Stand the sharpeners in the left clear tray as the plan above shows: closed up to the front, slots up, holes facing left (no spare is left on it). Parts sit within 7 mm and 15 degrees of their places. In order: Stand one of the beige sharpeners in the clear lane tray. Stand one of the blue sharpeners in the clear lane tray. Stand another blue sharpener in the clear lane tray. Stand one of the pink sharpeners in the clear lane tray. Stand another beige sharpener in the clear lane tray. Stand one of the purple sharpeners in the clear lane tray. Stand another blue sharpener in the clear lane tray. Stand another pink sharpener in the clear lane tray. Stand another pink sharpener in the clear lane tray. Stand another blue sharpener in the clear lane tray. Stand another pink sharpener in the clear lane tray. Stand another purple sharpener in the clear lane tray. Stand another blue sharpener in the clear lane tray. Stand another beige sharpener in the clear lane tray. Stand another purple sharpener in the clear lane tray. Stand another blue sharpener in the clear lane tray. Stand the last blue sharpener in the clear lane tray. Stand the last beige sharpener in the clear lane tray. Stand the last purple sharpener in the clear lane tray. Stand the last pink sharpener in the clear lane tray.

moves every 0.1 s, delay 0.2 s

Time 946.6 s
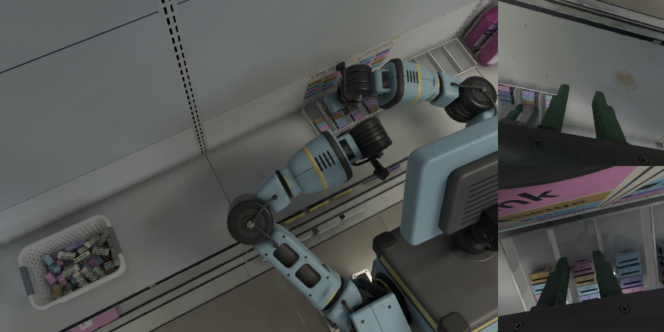C570 R565785398492599515588500548031e646743385 L562760350492598516411500454031e502722301

R528478496
R545483494e542491513
R557485493e556487513
R563486492e560486509
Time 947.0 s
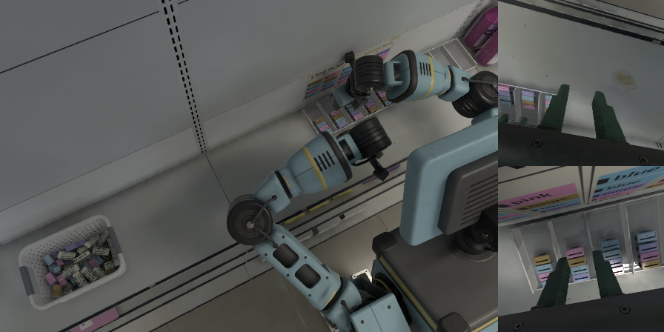C570 R571773396492599515588500548031e651737387 L562760350492598516411500454031e502722301

R563486491500501500500e562485504
R562486490e561486499
R563489490e559495496
R563485491e558495492 L500498500
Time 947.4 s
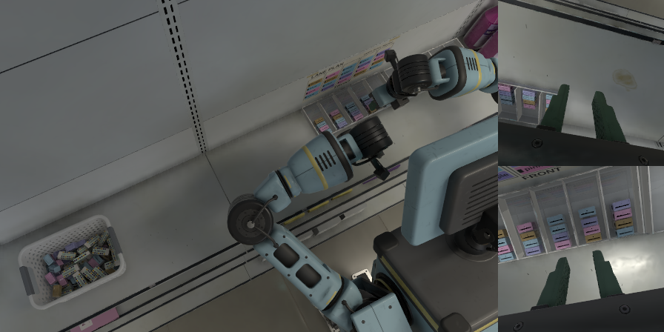C570 R596767393491598516588501547031e676731390 L562760350492598516411500454031e502722301

R562488491
R550488492
R536491494
R519496498
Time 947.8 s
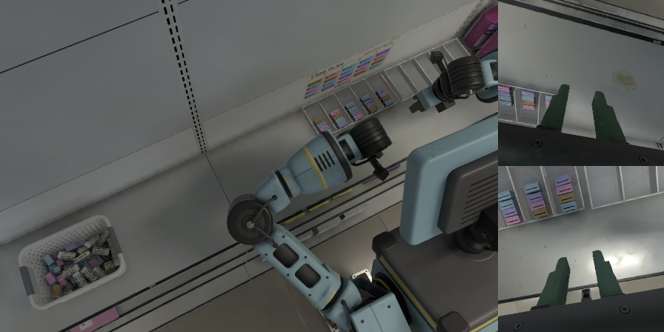C570 R622761389491598515588501547031e701730387 L562760350492598516411500454031e502723301

hold
hold
R500500500
hold
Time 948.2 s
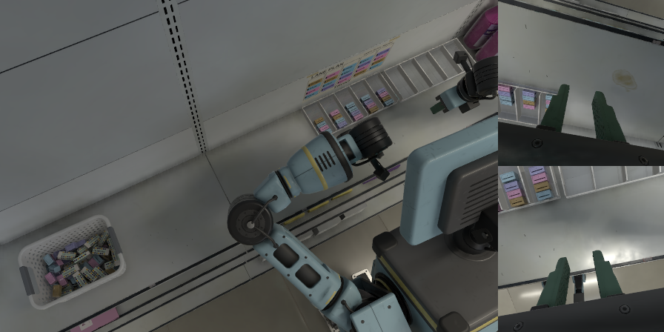C570 R632759387491598515588501547031e710731384 L562760350492598516411500454031e502723301

hold
hold
hold
hold
